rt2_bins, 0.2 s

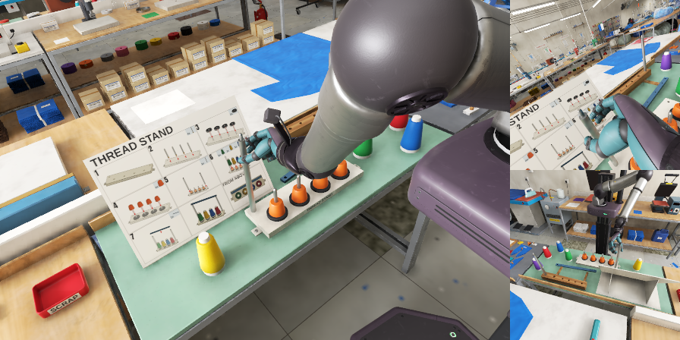R 477 305 220, 59 61 -53, 73 -69 1, 33, tips 15 23 124, 23 71 125, 6 71 126, -10 40 66, -21 39 60. Base. Camera -110 528 690, 71 -29 -64, -46 -88 -11

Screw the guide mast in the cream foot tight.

0 127 128 128 162 99 133 168 128 128 128 128 128 128 128 128 128 128 128 128 128 128 128 128 128 128
